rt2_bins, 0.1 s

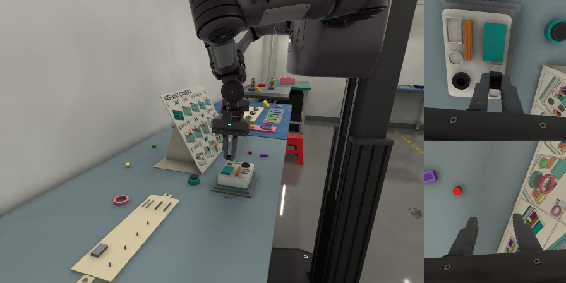R 289 -242 110, 0 0 -100, 100 10 0, 46. L 313 29 88, 0 0 -100, 96 -26 0, 15. Base. Camera 350 836 391, 2 -95 -31, -100 -3 3

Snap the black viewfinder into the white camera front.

0 128 128 128 128 128 128 147 128 128 128 128 128 128 255 128 128 128
